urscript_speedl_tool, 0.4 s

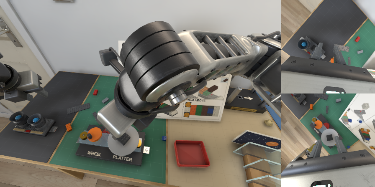R -48 265 156, -31 92 24, 61 0 79, 44. L -366 329 291, -15 91 39, 94 0 35, 37. Base. Camera 1263, 0 74 68, 100 0 0

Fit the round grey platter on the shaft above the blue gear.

halt
